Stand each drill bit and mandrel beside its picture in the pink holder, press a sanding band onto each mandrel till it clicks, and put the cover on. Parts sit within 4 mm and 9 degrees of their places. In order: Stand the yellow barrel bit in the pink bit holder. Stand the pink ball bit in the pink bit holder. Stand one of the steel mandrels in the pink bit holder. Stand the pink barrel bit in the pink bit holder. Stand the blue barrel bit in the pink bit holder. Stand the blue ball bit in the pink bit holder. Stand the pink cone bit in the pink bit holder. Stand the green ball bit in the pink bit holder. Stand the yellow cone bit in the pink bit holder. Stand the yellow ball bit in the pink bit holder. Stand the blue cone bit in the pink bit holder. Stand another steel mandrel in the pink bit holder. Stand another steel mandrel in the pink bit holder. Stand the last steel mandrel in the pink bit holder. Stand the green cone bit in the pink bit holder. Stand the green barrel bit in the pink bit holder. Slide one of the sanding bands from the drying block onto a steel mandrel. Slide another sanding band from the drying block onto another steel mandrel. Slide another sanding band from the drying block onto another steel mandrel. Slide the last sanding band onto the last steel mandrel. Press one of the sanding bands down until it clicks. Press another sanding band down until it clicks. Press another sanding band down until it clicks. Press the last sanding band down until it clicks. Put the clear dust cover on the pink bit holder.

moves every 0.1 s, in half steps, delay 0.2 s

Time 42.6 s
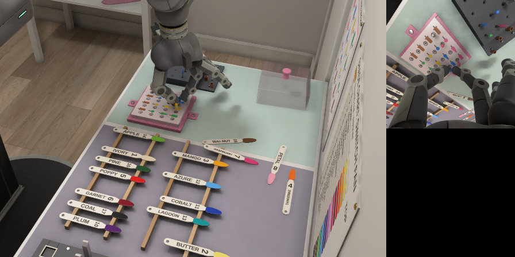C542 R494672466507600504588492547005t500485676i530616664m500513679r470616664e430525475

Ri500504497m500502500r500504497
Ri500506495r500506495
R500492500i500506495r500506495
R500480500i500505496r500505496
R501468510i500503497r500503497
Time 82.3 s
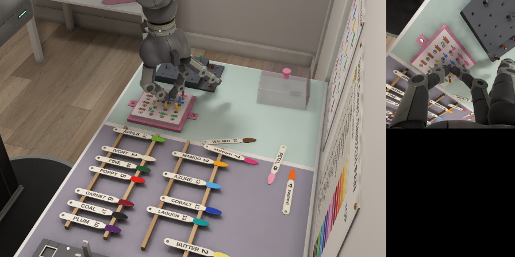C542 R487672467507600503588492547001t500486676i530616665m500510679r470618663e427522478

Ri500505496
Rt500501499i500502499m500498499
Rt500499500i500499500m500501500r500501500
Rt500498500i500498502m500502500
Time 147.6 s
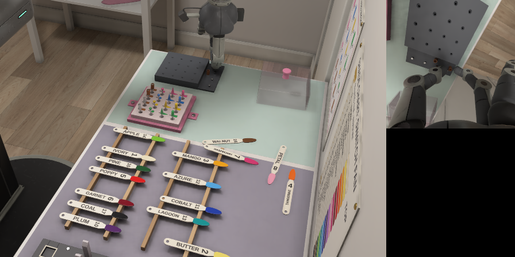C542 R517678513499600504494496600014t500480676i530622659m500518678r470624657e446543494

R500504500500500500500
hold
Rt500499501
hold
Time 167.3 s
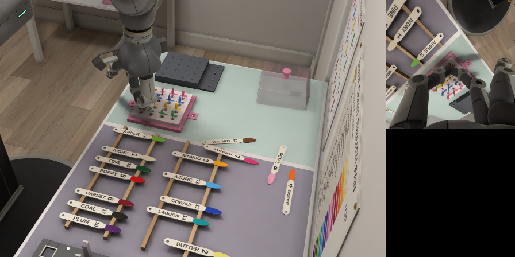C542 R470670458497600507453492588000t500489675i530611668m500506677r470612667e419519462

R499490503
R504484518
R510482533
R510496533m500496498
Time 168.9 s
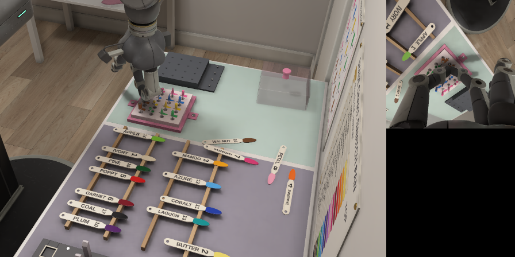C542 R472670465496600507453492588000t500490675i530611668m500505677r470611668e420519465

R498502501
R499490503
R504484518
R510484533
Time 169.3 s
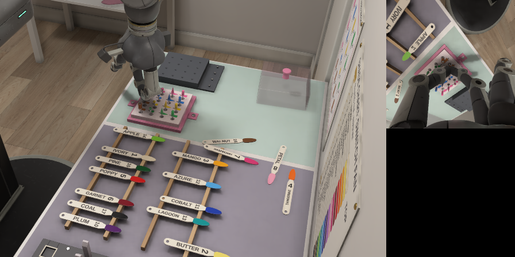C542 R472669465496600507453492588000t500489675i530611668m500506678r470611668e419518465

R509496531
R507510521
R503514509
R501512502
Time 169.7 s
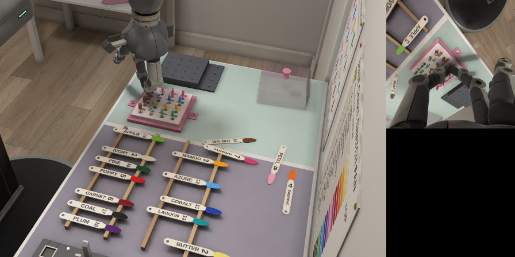C542 R474668471496600507453492588000t500488676i530611668m500507679r470611668e420518468

R500510500
R499512498
R499514498
R500516500e510506505
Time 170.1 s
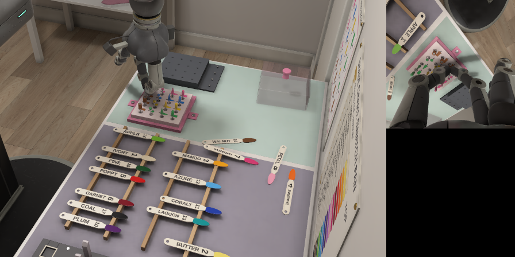C542 R474670471496600507453492588000t500489675i530611668m500506678r470611668e421519467

R500514500
hold
hold
R499502498
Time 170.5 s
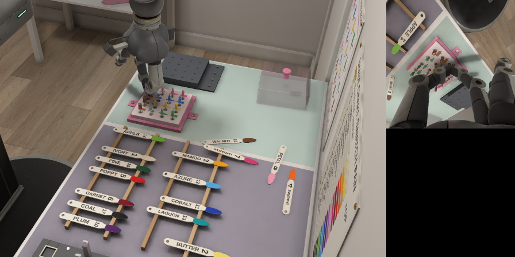C542 R474670472496600507453492588000t500490675i530611668m500505677r470611668e422519468

R499492503
R504484518
R510482533
R511496530
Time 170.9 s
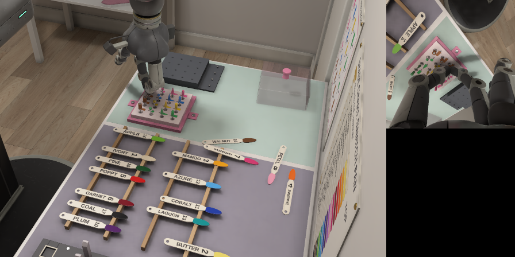C542 R474668473496600507453492588000t500489676i530611668m500507678r470611668e420518469

R507510521
R503514509
R499512503
R498510501
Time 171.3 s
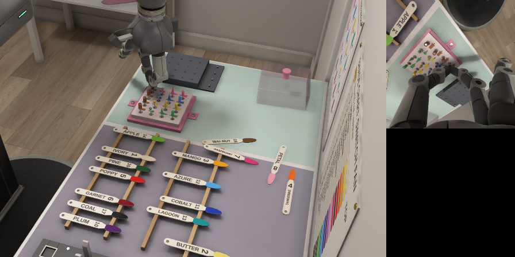C542 R476669478496600507453492588000t500488676i530611668m500507679r470611668e422519471

R500510500
R500512500
R499516498
hold
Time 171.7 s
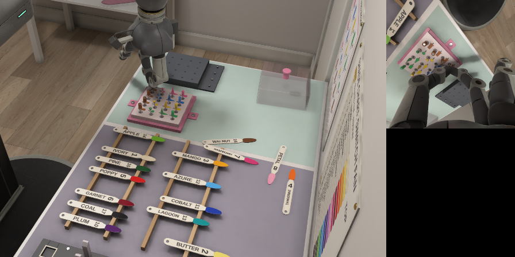C542 R476670478496600507453492588000t500489675i530611668m500505678r470611668e423520471

hold
hold
R498500501t500499500i500507495m500498499r500501499
R498482501t500492501i500508494m500507500r500506495
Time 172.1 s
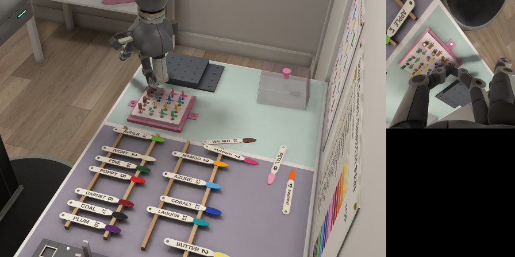C542 R476670478496600507453492588000t500490675i530611668m500506677r470611668e423520471

R500452500500502500500t500485501m500517500r500512491
R508428499501506497500t500485500i500510492m500520500r500512491
R537428504501512496500t500487501i500508493r500509493
R570440507499518496500t500492500i500505496
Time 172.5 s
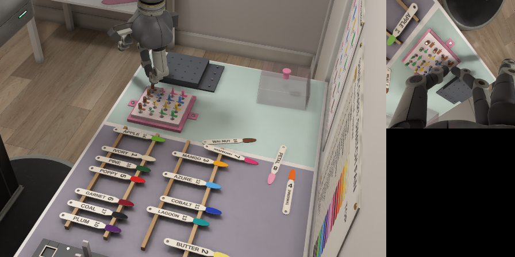C542 R477660478497600507455492589017t500479676i530618663m500519678r470621660e416515471

R595464511498522494500i500504496
R606488511499526492500i500502498e546526516
R608500511501528491500e554534519
R608502512500530489500e553536517
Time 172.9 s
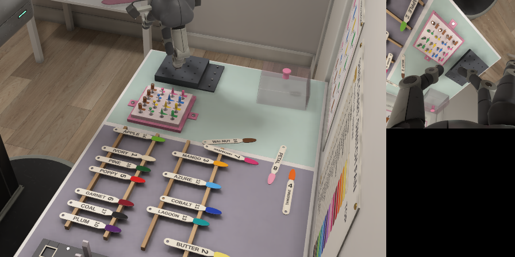C542 R496652480503600506470495595032t500471676i530624658m500527678r470624657e420517474

R608500511498530488500
R608500511498532488500
R608502512500532487500
R608502511500530487500
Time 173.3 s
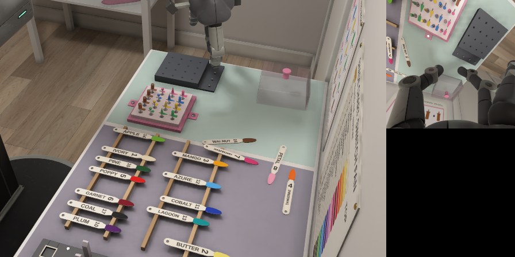C542 R517652482510599505489496599033t500471676i530624657m500527678r470624657e429524477

R606500511499526490500
R605500509499524490500
R595502511499520490500
R582504509499516492500
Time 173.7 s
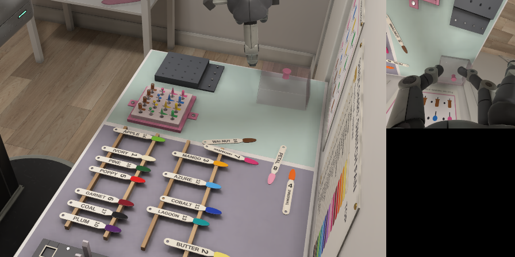C542 R543652485518598501514497599033t500471676i530624657m500527678r470625657e443538483

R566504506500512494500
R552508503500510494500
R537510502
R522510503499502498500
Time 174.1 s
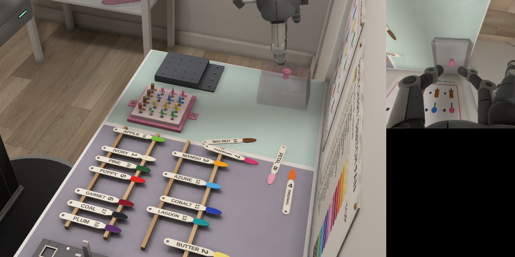C542 R557652486521598498523497597033t500471676i530624657m500527678r470625657e450547486

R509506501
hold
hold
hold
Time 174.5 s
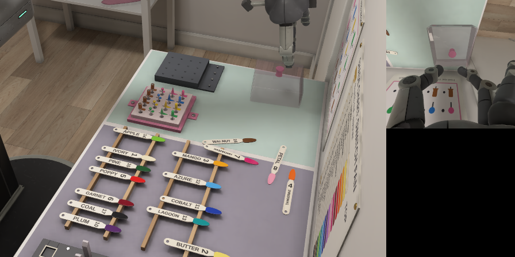C542 R561654487522598498525497597033t500471676i530624657m500527678r470625657e453553487

hold
R491500505
R481500511
R474500516
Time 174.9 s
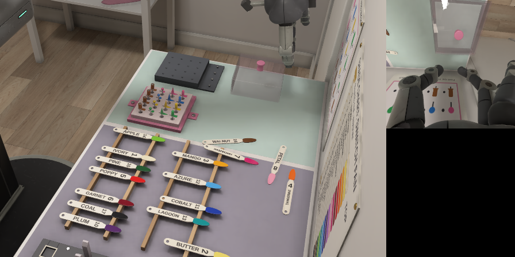C542 R561654487522598498525497597033t500471676i530624657m500527678r470625657e453553486

R472500516
R475500513e485478516
R482498510
R491500505500500500500
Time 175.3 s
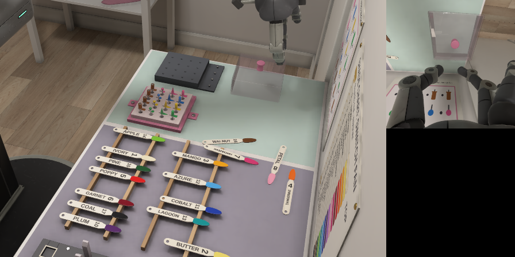C542 R555654490522597498525496597033t500471676i530624657m500527678r470625657e450548488

hold
hold
hold
R489498506
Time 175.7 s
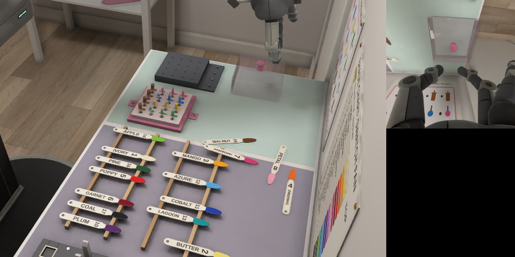C542 R554654491522597498525496597033t500471676i530624657m500527678r470625657e448546490

R480500509
R471498514
R467500516
R473500514
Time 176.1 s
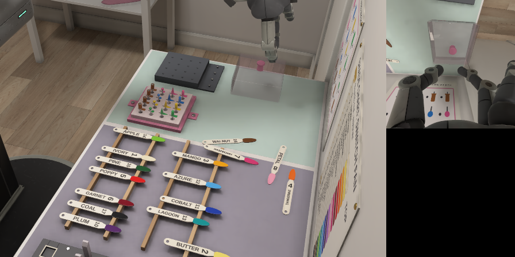C542 R550654493523597498525496597033t500471676i530624657m500527678r470625657e446543491

R482500509
hold
R498500501
hold
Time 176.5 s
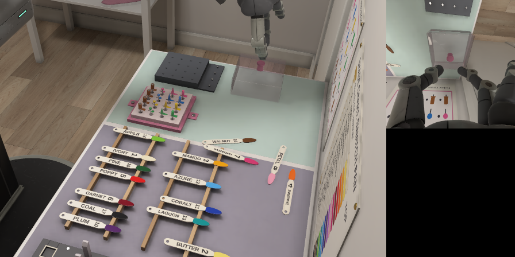C542 R546654495523597498525496597033t500471676i530624657m500527678r470625657e444540492

hold
R500508500
R498520501
R498532501
R498538501
R498538501
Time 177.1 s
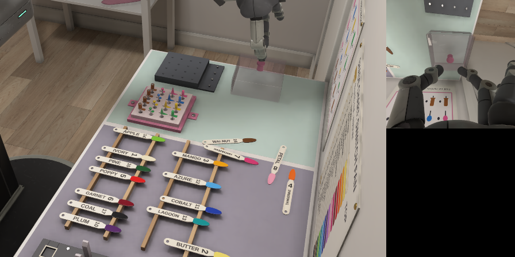C542 R546656495522597498525497597033t500471676i530624657m500527678r470625657e444540492

R500534500
R500524500
R499516498
R499508498
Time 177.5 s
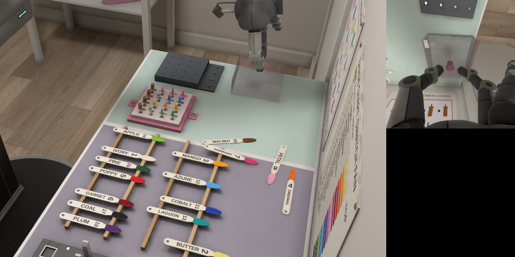C542 R545665495522597498525497597033t500471676i530624657m500527678r470625657e447544492

hold
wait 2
Rt500505500m500496500
hold
Rt500505500m500496500
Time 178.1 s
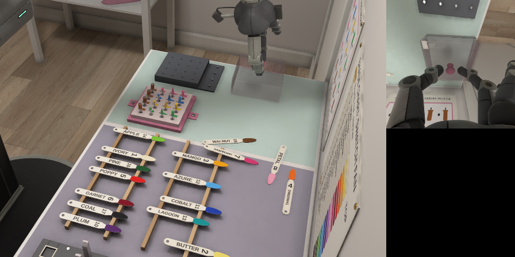C542 R545667495522597498525496597032t500471676i530624657m500527678r470625657e447545492

Rt500505500m500496500
Rt500505500m500496500
Rt500505500m500496500
Rt500499500m500496500
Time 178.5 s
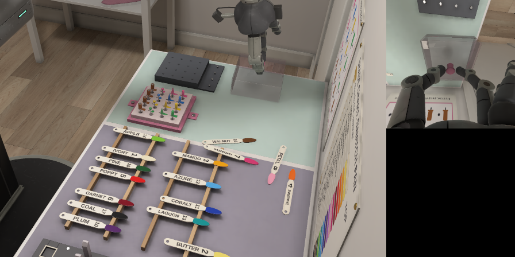C542 R545667495522597498525496597021t500477676i530624657m500521678r470625657e447545492

Rt500501499m500498499
Rt500504498i500496504m500494497r500497503
Rt500507498i500493506m500492497r500493506
R500492500i500493506
R500480500i500492506m500493498r500492506
R498460501i500492506r500492506
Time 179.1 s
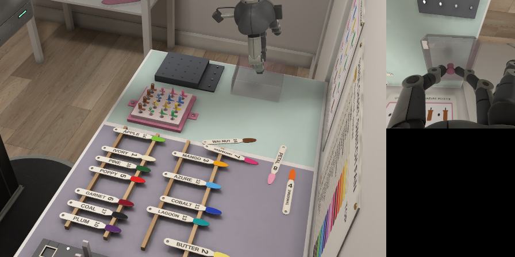C542 R545667495522597498525497597018t500479676i530620661m500520677r470621661e447545492

R496440499i500492506r500492506
R480430490i500492505r500492505
R451438477500502500500i500492505r500492505
R428458466i500493504r500492505
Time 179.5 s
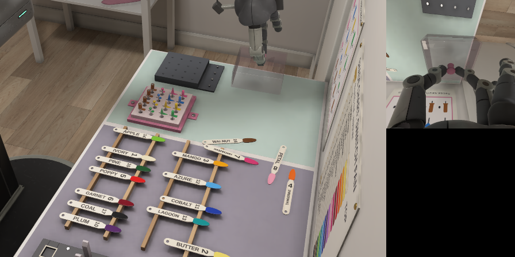C542 R545657495523597498525496597018t500479676i530611668m500520678r470612667e442538491

R412480461i500492504r500492505
R404496458501502502500
R404500456i500494503
R404500456i500494503r500499500
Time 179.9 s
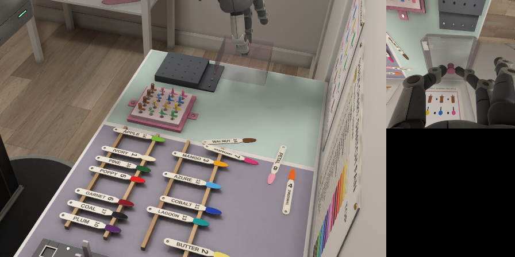C542 R528649487523597498525496597018t500479676i530602673m500520678r470602673e429524487

R404500458499502503500e441460489
R406500457
R409498460501502502500r500497501
R414498461
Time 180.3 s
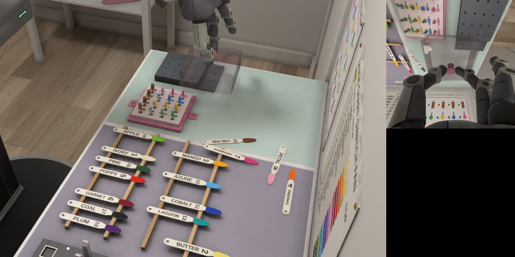C542 R507650478523597497527496596018t500479676i530596676m500520678r470600674e416515483

R424500465
R437504473498502501500r500497501
R452506479
R467510484
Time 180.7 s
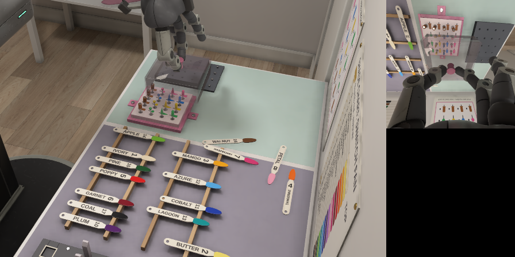C542 R489650470523597498528496596018t500479676i530595676m500520678r470597675e405510479

R482514491
R492514496
hold
R500500500501500502500
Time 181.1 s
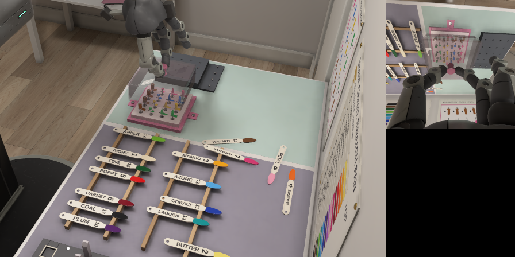C542 R483652467523597497528496596018t500479676i530595676m500520678r470595676e404509478

hold
hold
R500508500
R499516498
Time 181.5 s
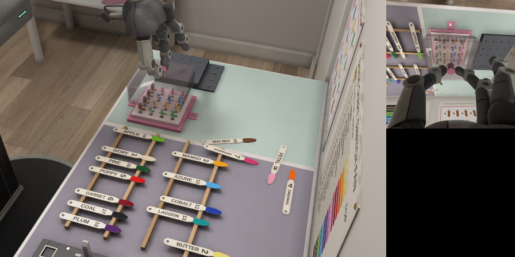C542 R483653467522597497528496596018t500479676i530595676m500520678r470595676e405509478

R499524498
R500530500
R500528500
R499522498
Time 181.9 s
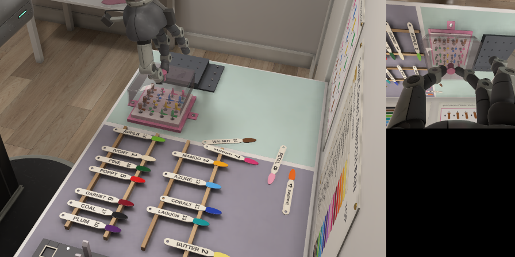C542 R483657467522598497528496596018t500479676i530595676m500520678r470595676e409511477

R498516501
R498512501
R500512500
R500510500
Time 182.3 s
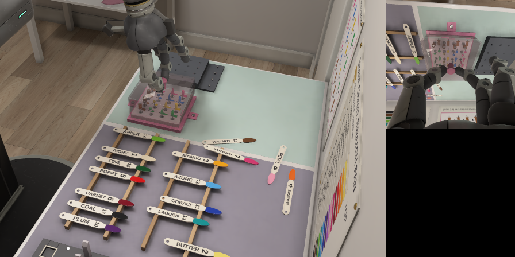C542 R483662467522598497529496596018t500479676i530595676m500520678r470595676e412513477

R500508500
R500508500
R500506500
R500506500
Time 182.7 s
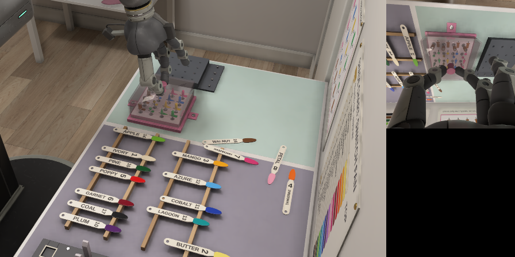C542 R483664467522598497528496596018t500479676i530595676m500520678r470595676e414514477

hold
hold
hold
R500500500
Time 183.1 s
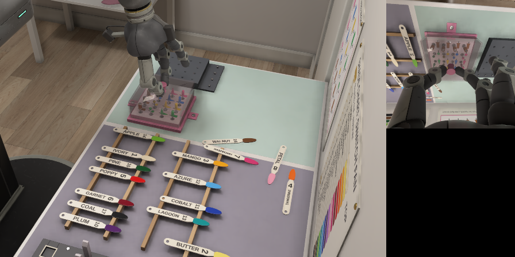C542 R483665467522597497528496596017t500479675i530595676m500520677r470595676e414514477

hold
hold
hold
R500500500
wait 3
Rt500503499m500494498
Rt500501500m500498500
Rt500499500m500501500
Rt500498500m500502500
Rt500496500m500504500
Rt500494500i500502499m500505500r500502499
Rt500486500i500515492m500511500r500515492
Rt500484500i500517491m500509500r500517491
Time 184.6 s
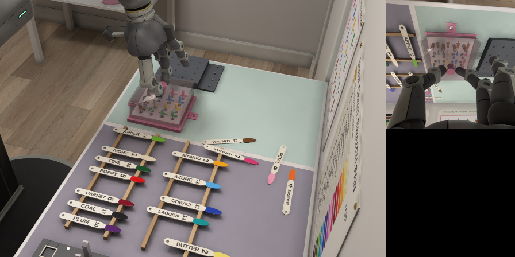C542 R483665467522597497528496596023t500477676i530595676m500523678r470595676e414514477

Rt500485500i500516490r500517490
Rt500489499i500514490r500515490
R500498500i500512491r500513490
R500488500t500498500i500510492r500510492
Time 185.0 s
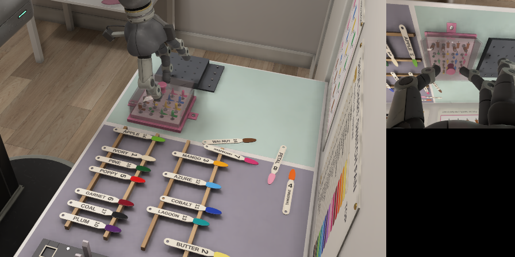C542 R483665467522597497528496596047t500462676i530612667m500532678r470612667e414514477

R502472499t500504501i500506495
R506448498t500506501
R513430495
R523426494t500504500r500501499
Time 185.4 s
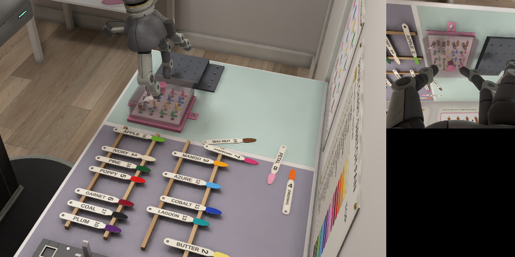C542 R483658466522597497528496596048t500461676i530624657m500533678r470624658e409512477

R531436491500500500500
R529454492
R519470493
R508486497
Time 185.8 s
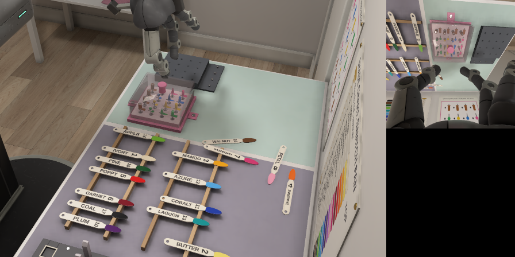C542 R489644465523597497528496596045t500464676i530625657m500533678r470624657e403509477

R502496499
hold
hold
hold
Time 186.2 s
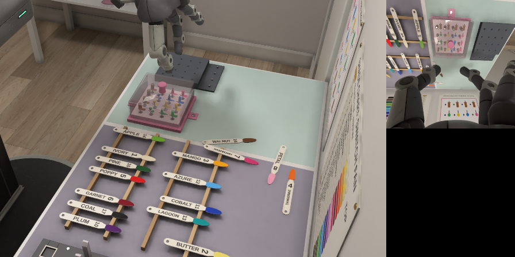C542 R490643465522597497528496596045t500464676i530625657m500533678r470625657e402509477

hold
hold
hold
hold
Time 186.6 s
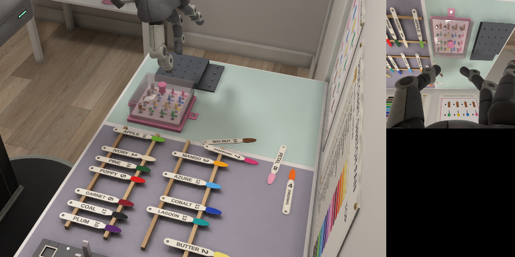C542 R490643465522597497528496596045t500464676i530625657m500533678r470625657e402509477

hold
hold
hold
hold
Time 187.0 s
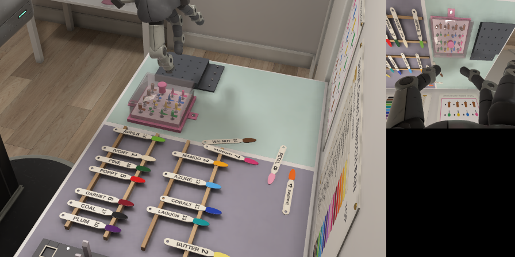C542 R490643465522597497528496596045t500464676i530625657m500533678r470625657e402509477

done
